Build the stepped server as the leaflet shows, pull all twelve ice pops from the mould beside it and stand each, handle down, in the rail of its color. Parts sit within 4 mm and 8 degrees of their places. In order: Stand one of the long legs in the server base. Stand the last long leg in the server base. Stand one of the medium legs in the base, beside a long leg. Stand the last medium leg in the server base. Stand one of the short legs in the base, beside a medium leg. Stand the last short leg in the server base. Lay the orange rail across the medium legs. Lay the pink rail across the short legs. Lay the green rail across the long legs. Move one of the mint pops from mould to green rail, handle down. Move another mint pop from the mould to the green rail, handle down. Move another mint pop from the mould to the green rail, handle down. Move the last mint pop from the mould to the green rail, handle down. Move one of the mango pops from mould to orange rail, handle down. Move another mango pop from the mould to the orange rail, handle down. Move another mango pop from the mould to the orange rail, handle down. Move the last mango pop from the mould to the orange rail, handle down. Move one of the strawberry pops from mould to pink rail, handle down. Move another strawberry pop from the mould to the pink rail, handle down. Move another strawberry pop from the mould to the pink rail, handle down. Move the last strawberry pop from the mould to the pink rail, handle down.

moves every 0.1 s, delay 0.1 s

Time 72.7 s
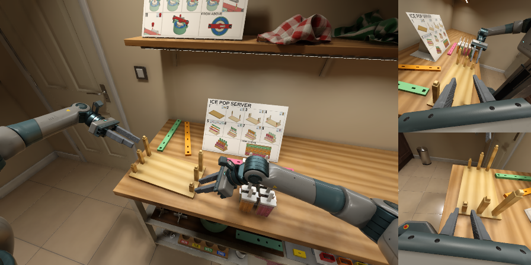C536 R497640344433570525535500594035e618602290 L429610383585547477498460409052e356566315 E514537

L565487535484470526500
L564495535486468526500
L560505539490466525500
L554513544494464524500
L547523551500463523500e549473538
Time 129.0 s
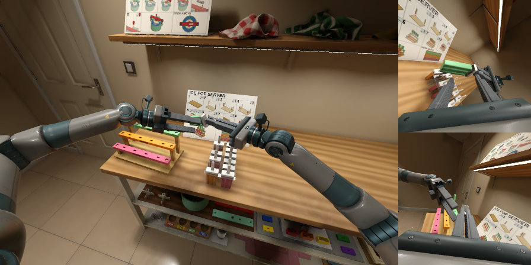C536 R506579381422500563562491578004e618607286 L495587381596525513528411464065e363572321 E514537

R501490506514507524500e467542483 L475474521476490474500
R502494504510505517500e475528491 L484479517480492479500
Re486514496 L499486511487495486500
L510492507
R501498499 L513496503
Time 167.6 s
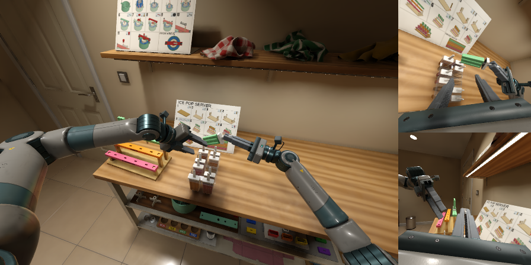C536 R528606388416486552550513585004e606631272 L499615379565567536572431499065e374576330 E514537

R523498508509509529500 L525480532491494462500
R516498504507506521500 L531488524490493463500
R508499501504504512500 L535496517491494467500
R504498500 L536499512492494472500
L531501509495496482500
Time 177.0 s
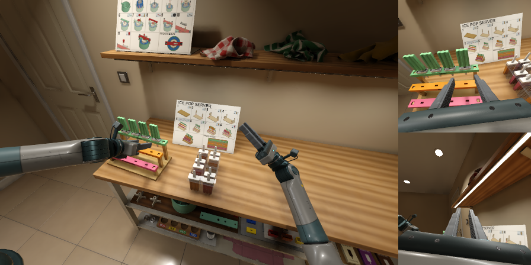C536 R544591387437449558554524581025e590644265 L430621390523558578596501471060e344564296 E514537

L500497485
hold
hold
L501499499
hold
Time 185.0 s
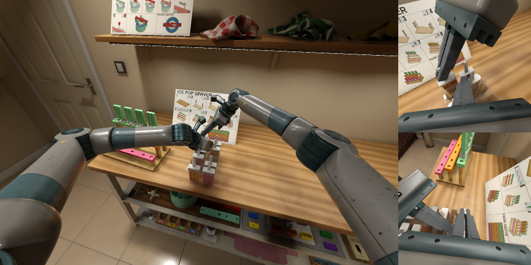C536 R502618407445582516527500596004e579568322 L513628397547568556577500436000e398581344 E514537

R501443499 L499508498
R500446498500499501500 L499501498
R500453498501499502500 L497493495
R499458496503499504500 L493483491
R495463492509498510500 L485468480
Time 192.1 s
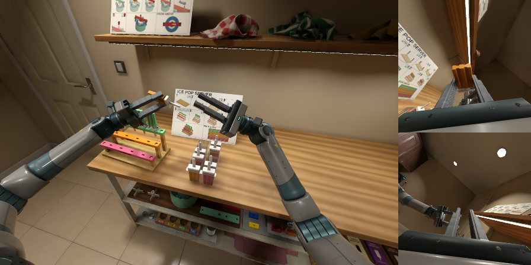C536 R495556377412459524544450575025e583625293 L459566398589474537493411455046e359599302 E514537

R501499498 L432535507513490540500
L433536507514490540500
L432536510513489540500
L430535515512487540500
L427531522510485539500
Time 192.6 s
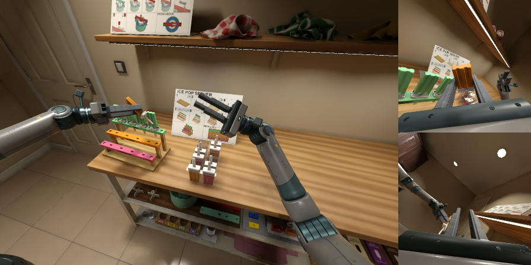C536 R495556377412458524544450575025e584625293 L430581403585518550548434442046e343570290 E514537

L426528527509484538500
L428526530507483535500
L431523532506483533500
L436522531505483530500
L443522528504484527500
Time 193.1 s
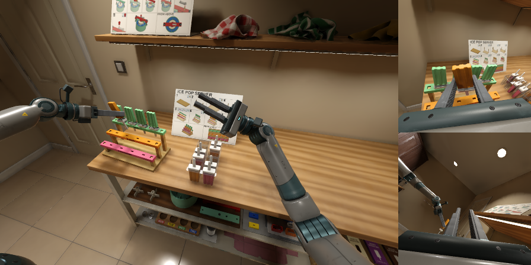C536 R495556377412458524544450575025e584625293 L399594416552548570585478452046e340558286 E514537

L457523521504487520500
L476522511502492512500
L491517504
L500510499
hold
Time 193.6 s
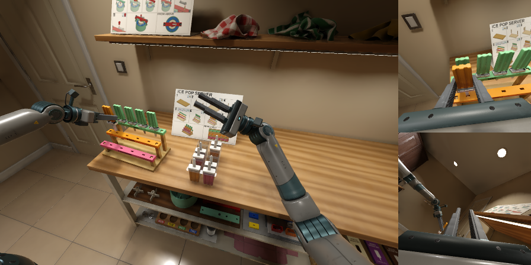C536 R495556377412458524544450575025e584625292 L385603423530555578593500464046e341561288 E514537

hold
hold
hold
L502501499501501500500
L502503498
L502506498
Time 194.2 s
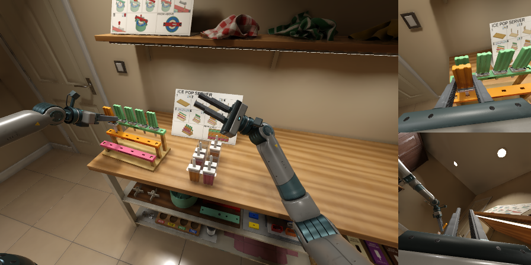C536 R495556377412458524544450575025e584625293 L385604423530555578593500464046e341562288 E514537

L502506498
hold
L501501499
hold
L501499498
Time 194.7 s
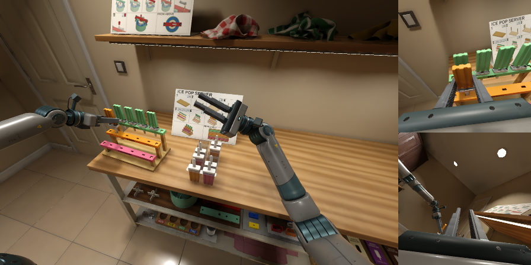C536 R495556377412458524544450575025e584625293 L385606423531554578593500463046e341562288 E514537

hold
L501499498
L501505499
L501512499
L501522499
L501527499500500500500
L501525498
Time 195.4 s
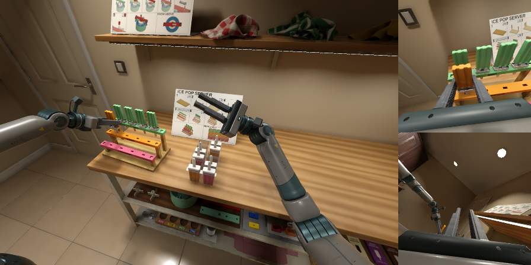C536 R495556377412458524544450575025e584625293 L385610423531554578593500463046e341564289 E514537

L501518498
L501509498
L501503498e501501502
hold
hold
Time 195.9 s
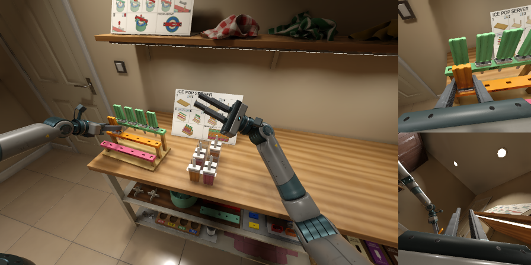C536 R495556377412458524544450574025e584625293 L385618423531554578593500463046e342566289 E514537

L501499499499500500500
hold
hold
L501499498
L501499498500500500514
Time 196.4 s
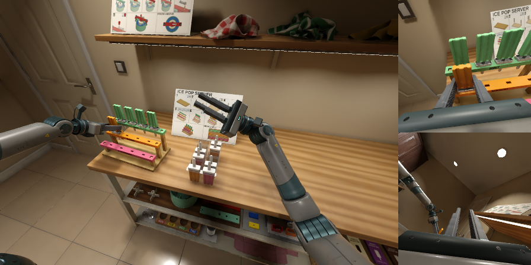C536 R495556377412458524544450575025e584625293 L385618423531555578593500463046e342565290 E514537

hold
L501498498
L501497497
L500496496
L499493493
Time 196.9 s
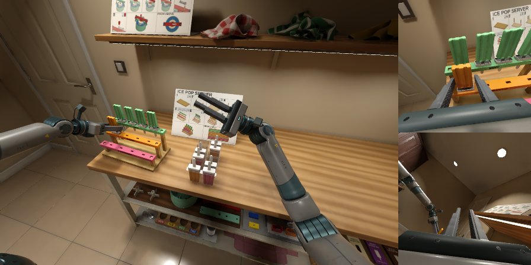C536 R495556377412458524544450575025e584625293 L385618423531555578593500463060e341565289 E514537

L497490489
L495487483498500499500
L494487479495501498500
L496496480487502496500
L499508484479503494500
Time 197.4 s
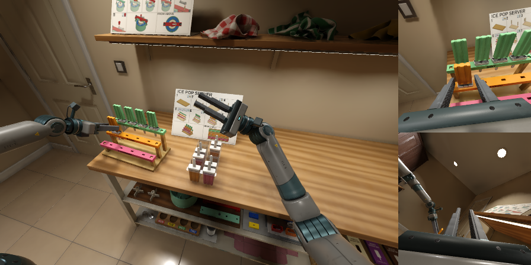C536 R495556377412458524544450574025e584625293 L383614417532557576593497463060e340560286 E514537

L504520490471505492500
L509525493467506490500
L517519492468506490500
L525507489471504491500
L536487485478502493500
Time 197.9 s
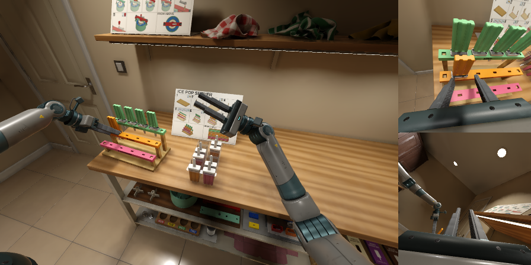C536 R495556377412459524544450575025e584625292 L386622413545578544588470464060e346570296 E514537

L545470482484500495500
L552457480491498496500
L554449480496497497500
L554445481500496498500
L554444481502495499500
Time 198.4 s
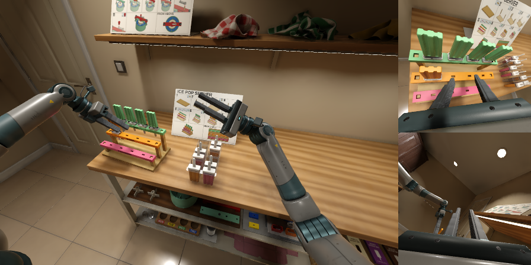C536 R495556377412458524544450574025e584625292 L405608406550581530586458472060e350570305 E514537

L555444482503495500500
L556445481503495502500
L556450482502495504500
L555458483500495507500
L547477487496495510500
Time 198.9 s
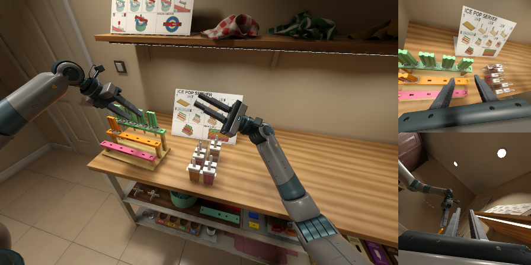C536 R495556377412458524544450574025e583625293 L428586399545582537589461477060e353566309 E514537

L538496491492496514500
L525519495487497518500
L515532498484497520500
L508533499486498518500e535496532
L504526499490498513500e524495521
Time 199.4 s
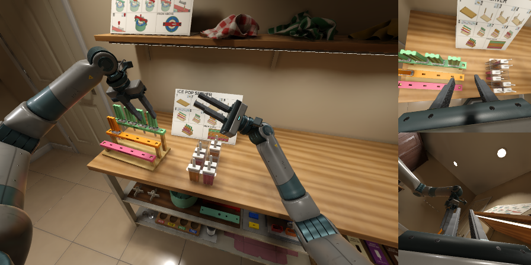C536 R495556377412458524544450575025e583625293 L441589396522594525597481487060e368565327 E514537

L501513499494499508500e513495511
L500505498
hold
hold
hold
hold
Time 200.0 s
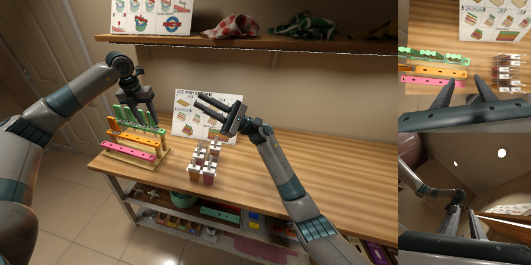C536 R495556377412458524544450574025e583625292 L442595396513598518599489489060e375564333 E514537

Le499492500
Le494482497
Le493477496
Le493475496
Re498499501 Le494476496
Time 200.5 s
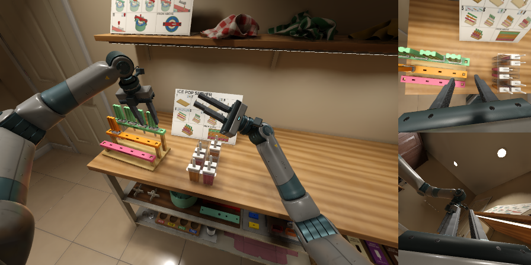C536 R495556377412458524544450575025e583626292 L442595396513598518599489489060e373559332 E514537

Le494476495
Le496477496
Le498475497
Le498472496
Le499474496
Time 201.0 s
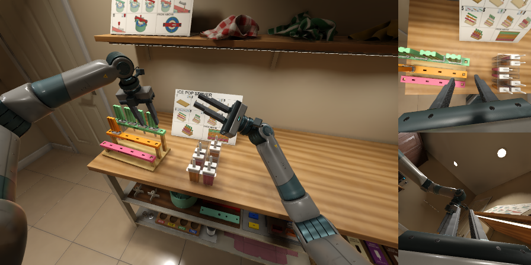C536 R495556377412458524544450575025e583625292 L442595396513598518599489489060e370549330 E514537

Le499476496
Le500479497
hold
hold
hold
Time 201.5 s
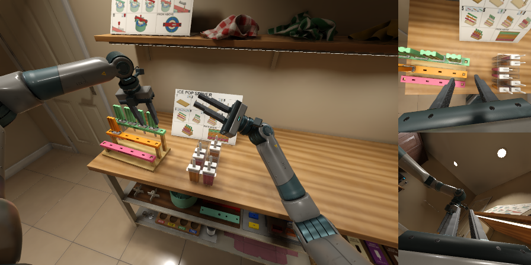C536 R495556377412458524544450574025e583625292 L442595396513597518599489489060e369539328 E514537

hold
R500504498498500497500 L508501497498500500460e508496506
R499510496494501493500 L518503493494499501460
R496521494488502485500 L536507488488497501460
R495531491483503478500 L552510483482495502470
R494541489478504473500 L564515479477494503500
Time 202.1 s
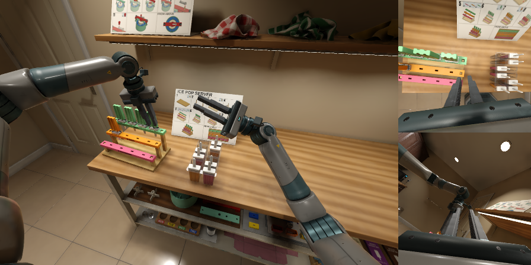C536 R494559377410467527541451577025e590623292 L447596395512598512599489491020e374537331 E514537

R495546488476505470500 L571516477474493503500
R495549487474505469500 L574516476472493503500
R495550485474505467500 L576515475472493503500e584512536
R496551484473505466500 L576515475472493503500e588517531
R498550484473505466500 L576515475473493503500e590522525
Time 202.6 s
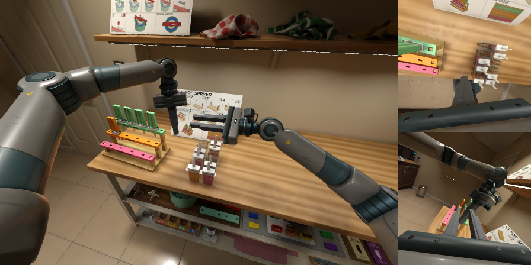C536 R490579372408517535528466590025e616592297 L475603385508597476600493504000e403539348 E514537

R499549483473505466500 L566516476476494502500e580526518
R499549482473505467500 L554517478481495502500
R500546482476505469500 L533517481489497501500
R499543484479505473500 L516516484
R500536488486503481500 L504511489
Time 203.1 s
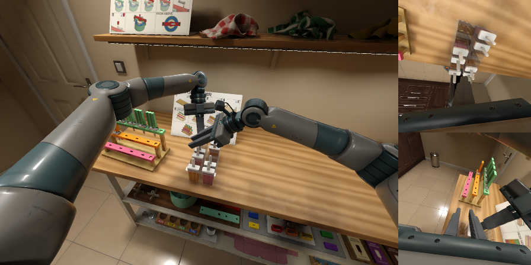C536 R489600365431569524525491596025e609568308 L502610376507584446599500514000e433548354 E514537

R499529493492502490500
R501518497
L502499499500500500500
hold
hold
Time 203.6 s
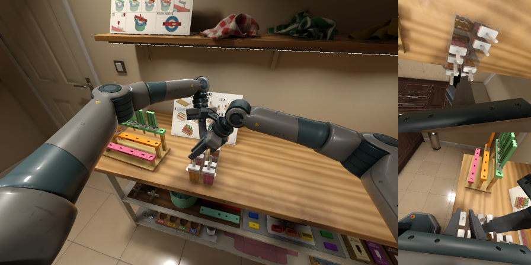C536 R490612362445582516527500596025e602565313 L503613373508583445599500514000e433549355 E514537

hold
hold
hold
R500499499 L500499499
R499499499 L499499499
hold
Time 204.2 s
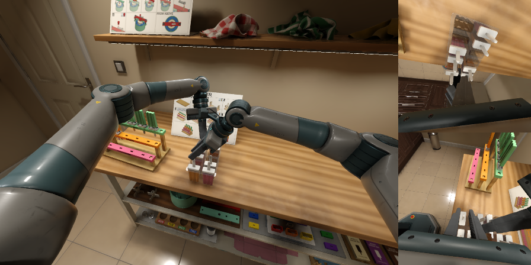C536 R490612363445582516527500596025e602565313 L503613373508583445599500514000e433549355 E514537

hold
hold
hold
R500505498500499500500 L500505495
R500513498 L501512490
R500525498 L502524482499499500500
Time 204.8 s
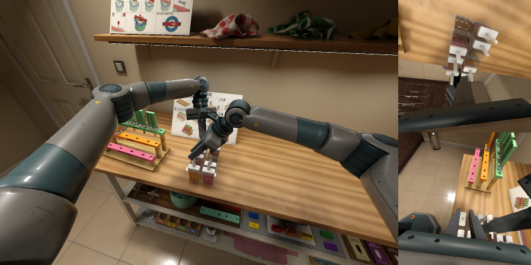C536 R489612363444582516527500596025e602565313 L503613373508583445599500514000e433550355 E514537

R500533499 L503532477
R500532499 L503532477
R500525499 L503525482
R500513499 L501518488
R501506498500500499474 L500516492
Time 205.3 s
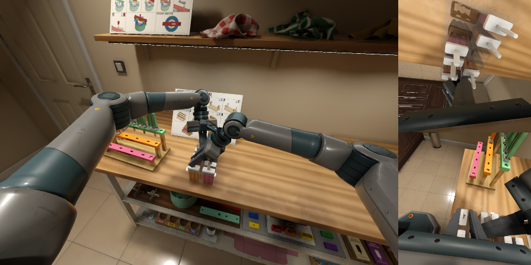C536 R489624363444582515526500596025e601573312 L504625366508583444599500515000e429556354 E514537

L499516495
L499515496
L499516497
R500498499500500500500
R500495499
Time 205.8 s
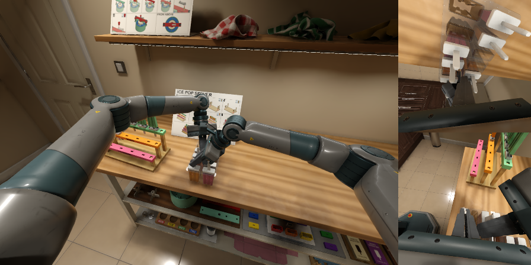C536 R489626363445582515526500596004e601574313 L504628365509583444599499515000e428558355 E514537

R500491499
R500487499 L499516496501500501500
R500484499
R501485499
hold
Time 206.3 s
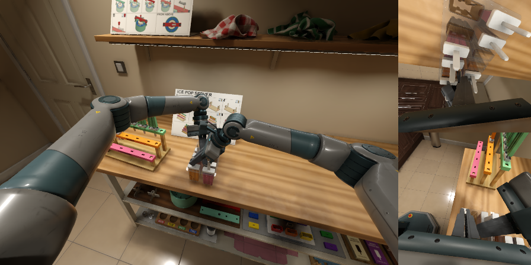C536 R489623363445582515526500596004e601572313 L504628365509582444599499515000e429558355 E514537

hold
hold
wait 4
R501500501
hold
hold
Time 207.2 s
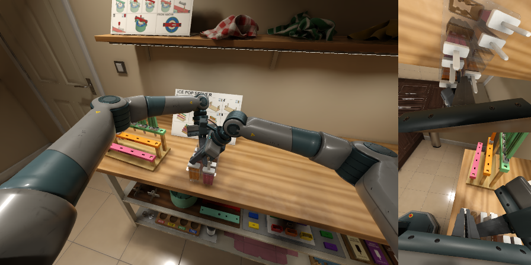C536 R489622363445582515526500596004e601572313 L504628365509582444599499515000e429558355 E514537

hold
R500491500 L499515496
R500480500
R501461500 L499514497
R501447499 L499512497
R501442499 L500507498
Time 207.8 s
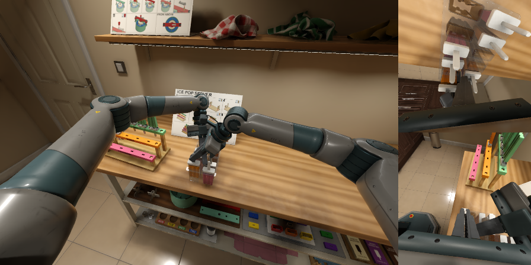C536 R489616364445582515526500596004e601568314 L504628365509582444599499515000e429558355 E514537

R500445500500500501500 L500500500
R499453501500501503500 L500489505
R499458503500502507500 L499476512
R498461507500504516500 L498459521
R498461511500505525500 L495449527501500499500
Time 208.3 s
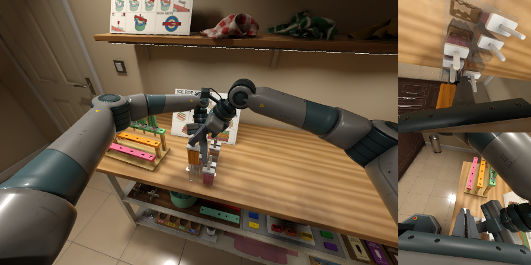C536 R489594363443580516527501596004e602556313 L504626366509583444599500515000e429556354 E514537

R499462516500507534500e526545482 L490448530501499495500
R500462520499508539500e524556479 L484453529501496488500
R501462523499509542500 L474460527501492478500
R500462524499509543500 L464462525501489469540
R500461524500509543500 L457461523501487463540
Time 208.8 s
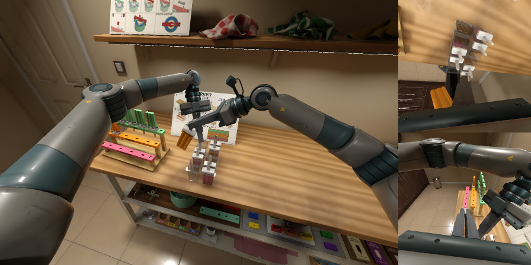C536 R488578371414546522533516593004e610573307 L498606379521581446597488519000e424549354 E514537

R502461524500509543500 L455457520501486461540
R505460524500510543500 L455451519500486460524
R509461524500510542500 L454445518499486460500
R510463522500509541500 L452440517499486460500
R510466521499509538500 L450438515499487460500
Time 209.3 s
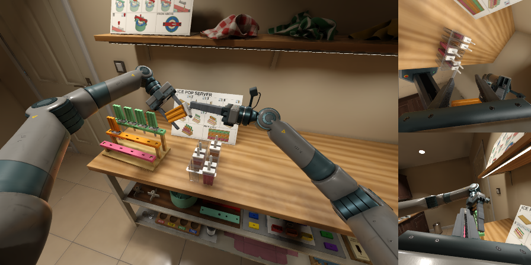C536 R490561381407489534529536589004e604604299 L480587389571555455571439536065e392557344 E514537

R508474516499507530500 L449437513500487460500e461520473
R506482511499505521500 L450439511500488462500
R505490504500503512500 L460447508500489467500
L473458504500492474500
R502498499 L493474500499495484500
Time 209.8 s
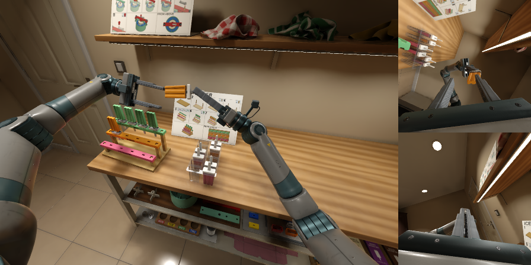C536 R494551388422454542520546586004e583624294 L459562395596507472520413545065e374565331 E514537

L508487497
L512495496
hold
hold
hold
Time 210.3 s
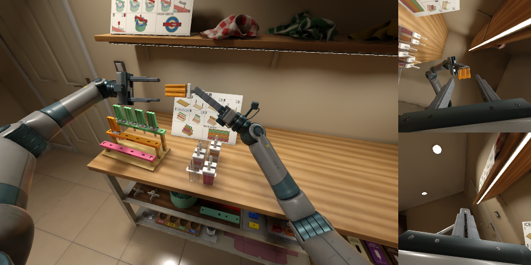C536 R494551389423453543520547586004e581624294 L458555395597493476505412547065e371568329 E514537

hold
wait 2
R502498497 L502499498
L503499497
R501498496
R501498497
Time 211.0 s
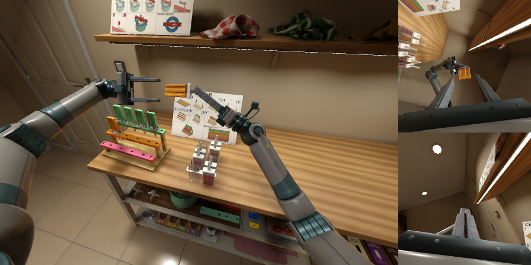C536 R494551388423453543520547586004e582624294 L459555395597493476505412547065e371568329 E514537

hold
hold
L509498498501501500500
L518498496
L532497492
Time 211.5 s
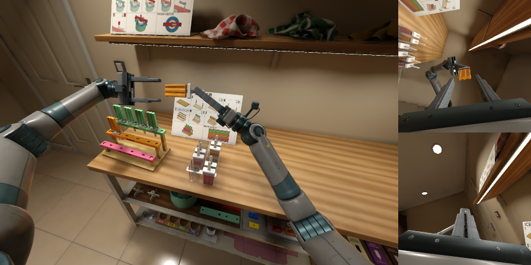C536 R494551388423453543520547586004e582624294 L460555395597493475505411546065e371568329 E514537

L541496489
L547495486500500501500
L546495487
L540496488
L531497491
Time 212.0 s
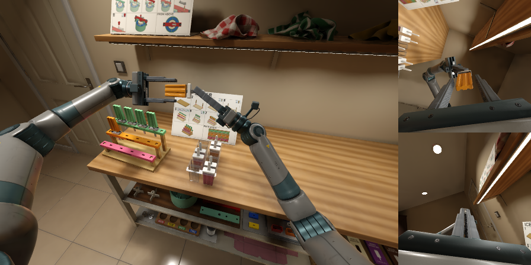C536 R494551388423453543520547586004e582624294 L477554391597494475506411546065e374569331 E514537

L519498494
hold
hold
L501499498500500500492
hold
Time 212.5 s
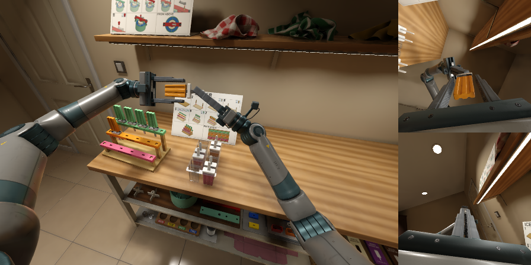C536 R494551388423453543520547586004e582624294 L483554389597494475506411546065e376569333 E514537

hold
hold
L501499498500500500486
hold
hold
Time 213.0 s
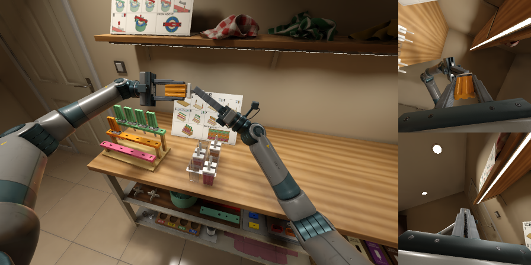C536 R494551388423453543520547586004e582624294 L483554389597494475506412546046e376570333 E514537

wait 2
R500499498500500500521
L500498498
R499498499 L499498498
R501498499 L498498499
R509498497 L493499500
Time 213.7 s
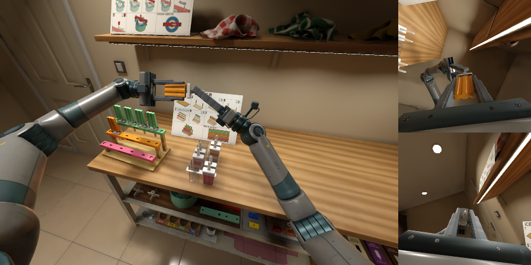C536 R494551388423453543520547586025e582624294 L483554389597494475506412546046e376570332 E514537

R518499495 L487500501
R525504494501499496500 L475505505503501505500
R525511495501498490500 L464511509506503510500e501484503
R519524498501495479500 L454521515511506520500
R513537502501493470500 L447531519515508528500
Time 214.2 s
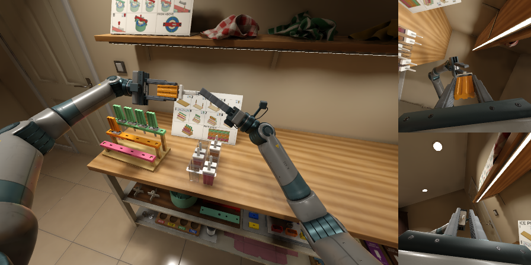C536 R501553387419458542522545587025e588623292 L473556392596501473513410542046e374568332 E514537

R511546504501492462500 L444537520518509533500
R511552505500491459500 L442541518519510536500
R512554505500491457500 L441544513519511536500
R513555505500491456500 L441545508519511537500
R515554505501491456500 L440547504519512536500
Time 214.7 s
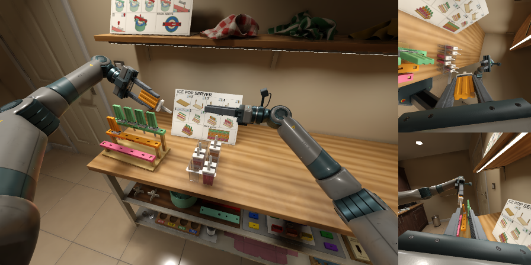C536 R505574389405508530531529590025e607602298 L449573400579552468558420514046e381554338 E514537

R516553505501491456500 L439547503519513536500
R518553505501491456500 L437543507519513535500
R519552505501491457500 L435537513519513535500
R519550505500492460500 L432530520519514535500
R518547504500494465500 L432525525519514534500e500487498
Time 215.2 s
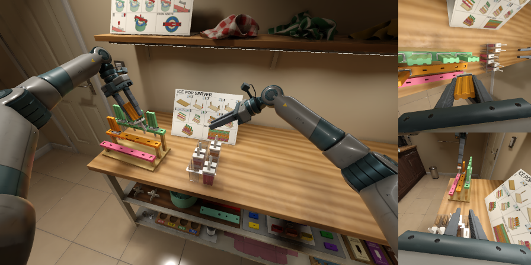C536 R512597392426564519530508595025e607577308 L422592404537590478590459483046e380546337 E514537

R512539502500496476500 L440523524517512530500
R507530500 L451522521514509525500
R504518499500499495500 L470521513509506516500
L486519506
L497513501
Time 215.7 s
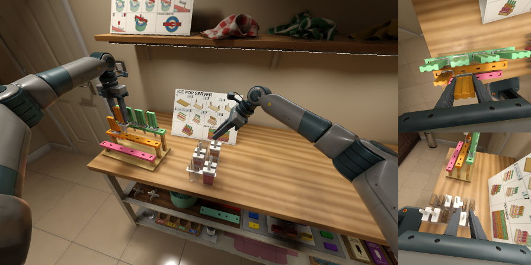C536 R516612393445582515527500596025e601570313 L401603414499600495593499464046e378543335 E514537

hold
L502500498
hold
hold
hold
